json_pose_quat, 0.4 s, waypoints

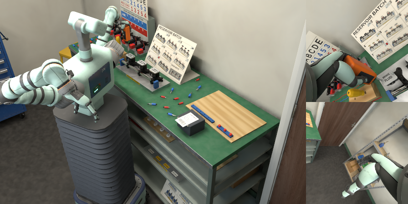R 353 -432 505, 0 0 -100, 100 0 0, 81, tips 13 -10 103, 18 89 104, 3 90 105. L -165 650 273, 0 -1 -100, -30 -95 1, 35, tips 15 -15 104, 21 -64 105, 4 -61 106. Base. Camera 1057 -1141 1284, -40 69 -60, 88 47 -4
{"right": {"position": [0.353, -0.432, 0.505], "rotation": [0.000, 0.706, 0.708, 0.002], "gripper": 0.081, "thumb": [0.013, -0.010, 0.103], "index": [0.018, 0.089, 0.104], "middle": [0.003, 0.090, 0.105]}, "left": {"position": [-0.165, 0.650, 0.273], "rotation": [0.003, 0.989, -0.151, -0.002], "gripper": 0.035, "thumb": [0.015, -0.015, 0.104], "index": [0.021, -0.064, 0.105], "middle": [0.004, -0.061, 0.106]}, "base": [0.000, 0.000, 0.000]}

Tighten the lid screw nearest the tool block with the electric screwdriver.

{"right": {"position": [0.353, -0.431, 0.505], "rotation": [-0.002, 0.706, 0.708, 0.000]}, "left": {"position": [-0.164, 0.651, 0.285], "rotation": [0.002, 0.990, -0.142, -0.001], "gripper": 0.020, "thumb": [0.006, -0.057, 0.085], "index": [0.019, -0.044, 0.099], "middle": [0.005, -0.041, 0.097]}, "base": [-0.001, 0.000, 0.000]}
